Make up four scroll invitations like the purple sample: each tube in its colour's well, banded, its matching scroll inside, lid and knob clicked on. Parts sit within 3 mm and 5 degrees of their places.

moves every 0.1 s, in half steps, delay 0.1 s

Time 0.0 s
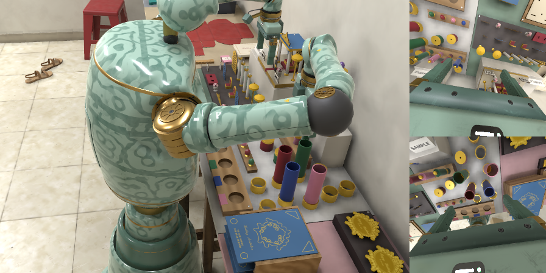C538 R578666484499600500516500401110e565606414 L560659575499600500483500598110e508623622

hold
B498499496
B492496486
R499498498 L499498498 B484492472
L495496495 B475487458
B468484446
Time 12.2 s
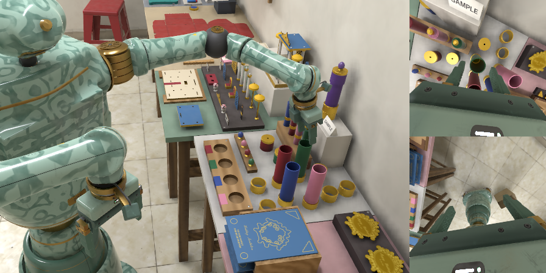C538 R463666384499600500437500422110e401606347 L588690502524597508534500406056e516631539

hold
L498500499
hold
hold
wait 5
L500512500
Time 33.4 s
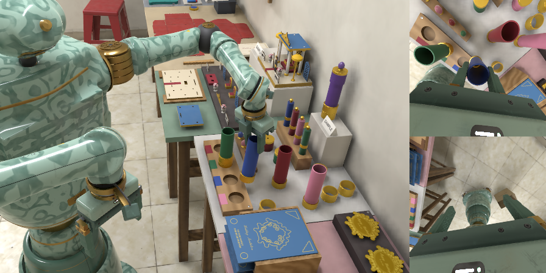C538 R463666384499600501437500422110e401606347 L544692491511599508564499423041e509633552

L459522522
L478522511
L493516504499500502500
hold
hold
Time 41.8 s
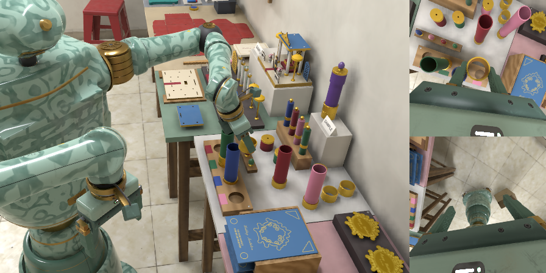C538 R463666384499600501437500422110e401606347 L539684486541591512530499405047e509633551

L473518530500496508500
L487522517
L494516507499498502500
hold
hold
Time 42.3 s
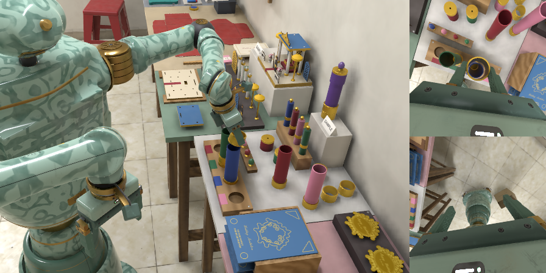C538 R463666384499600500437500422110e401606347 L533686494535593513534500406047e505633558

hold
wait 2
L502512499
L501522498
L493518496
L487506494501500498500
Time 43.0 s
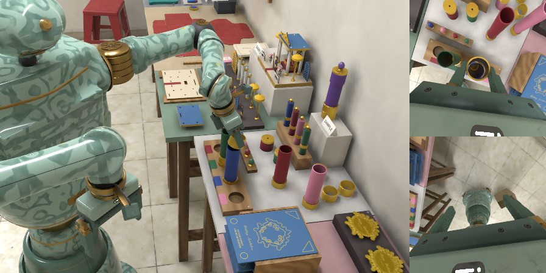C538 R463666384499600500437500422110e401606347 L534689493535593513534500406047e505634557

L488502497505500489500
L494504498509500475500
L496506499511500468500
L498512499511500468500
L498528499508500479500e517508476
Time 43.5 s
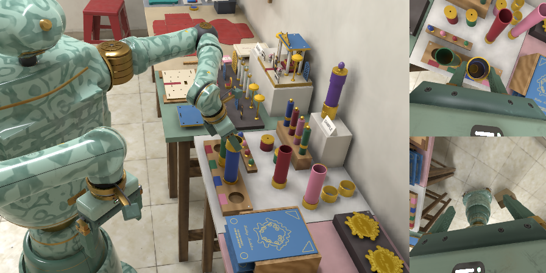C538 R463666384499600500437500422110e401606347 L532691493549586518534500406047e507635554

L500548500e510512484
L500566500e508518486
L498580501e508522486
L498586501e509524482
L498584499
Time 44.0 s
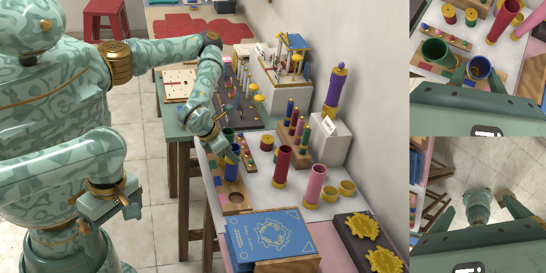C538 R463665384499600500437500422110e401606347 L532705493556580521534501406047e511639549

L498570499
L498554501498502499500
L499532504
L501514504
hold
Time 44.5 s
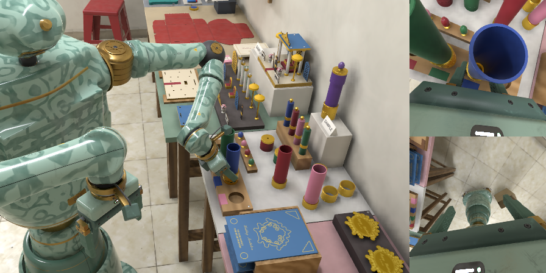C538 R463666384499600500437500422110e401606347 L532721493557580520533500406047e512645545

hold
hold
L499500502500500500510
hold
hold
hold
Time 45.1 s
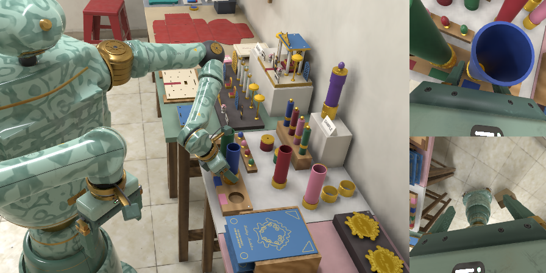C538 R463666384499600500437500422110e401606347 L532722493557580520533500406057e512645545

L500486500
L500466500
L500440500
L498416499499500502500
L498400501498498508500
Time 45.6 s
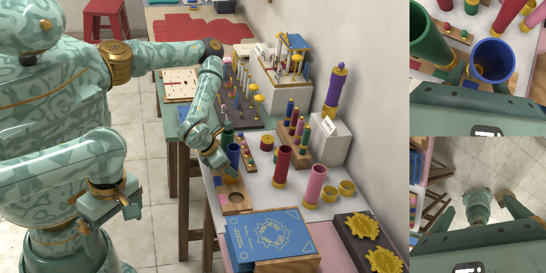C538 R463666384499600500437500422110e401606347 L532715493557580520533500406057e511642548

L496398501495498517500
L500404500494500521500
L506416500492500521500
L523436500493500519500
L543458501495500519500
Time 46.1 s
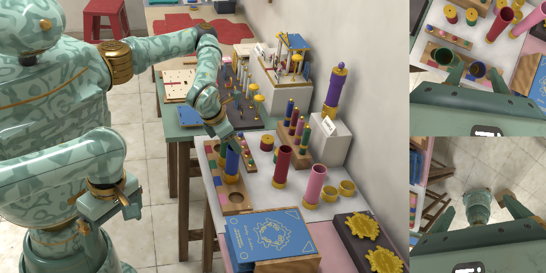C538 R463666384499600500437500422110e401606347 L532690493545588516534500406057e506634556

L564480502495500519500
L582496503492500521500
L595506502492500523500
L598508503491498525500
L593508502490500522500e527492462
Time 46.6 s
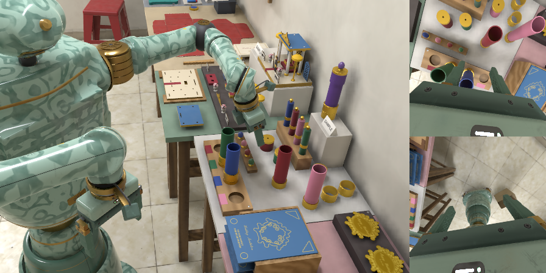C538 R463666384500600500437500422110e401606347 L550686494527596510534501406057e507633554

L584508502490500520500
L570512502494500515500
L547522502495500511500
L528526503498500508500
L512520501499500502500
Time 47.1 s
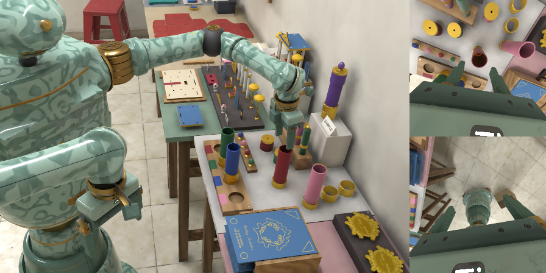C538 R463666384499600500437500422110e401606347 L569689494509600503534500406057e514632544

L502512501
hold
hold
hold
hold
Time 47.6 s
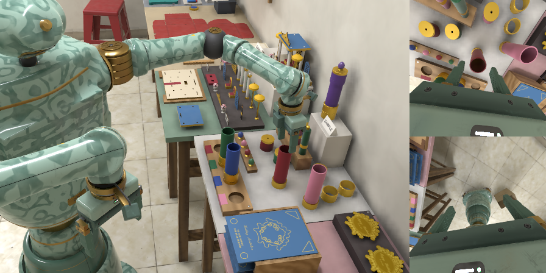C538 R463666384499600500437500422110e401606347 L571692494508600503534500406057e515633542

hold
L500512500
L500526500
L500538500
L500542500
L500538500
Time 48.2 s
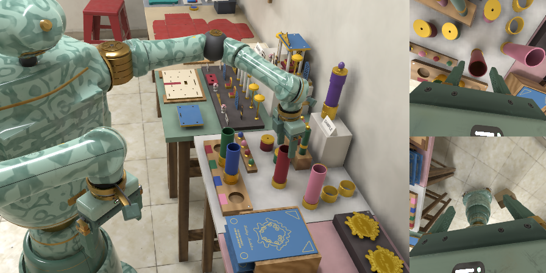C538 R463666384499600500437500422110e401606347 L571698494508600503534500406057e515635542

L500530500
L499520502
L499510502
hold
L498500499
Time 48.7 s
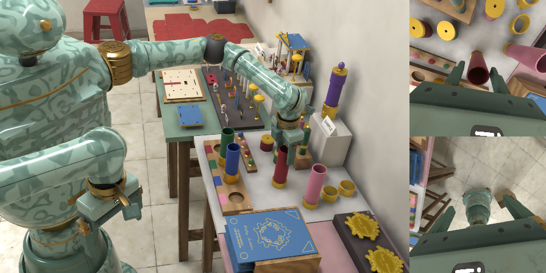C538 R463666384499600500437500422110e401606347 L571704494508600503534500406057e515637541

L498498499500500500478
hold
hold
hold
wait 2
L499478504
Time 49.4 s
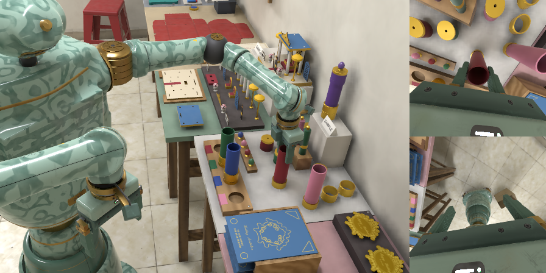C538 R463666384499600500437500422110e401606347 L571704494508600503534500406041e515637541

L497456510499500502500
L494448530499500504500
L489454549499500504500
L480468573498500506500
L470478591498500508500
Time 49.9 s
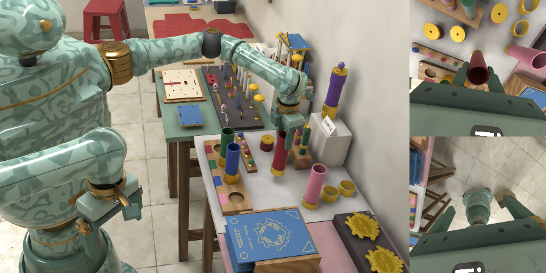C538 R463666384499600501437500422110e401606347 L570694502506600502534500406041e513635546

L456484596495498509500
L443484590498498508500
L429488580498500508500
L417492569497502510500
L408496558497500510500
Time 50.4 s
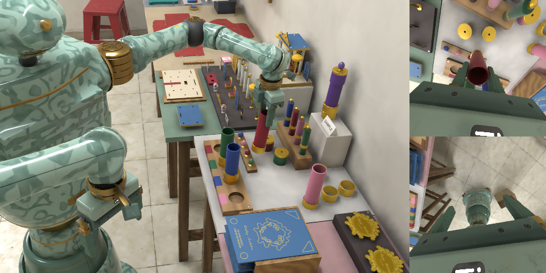C538 R463666384499600501437500422110e401606347 L556690524500600499535499406041e499634564

L401498544497500510500e427508555
L403502530498500508500
L410508518498500508500
L431520511498500508500
L456526503498500506500
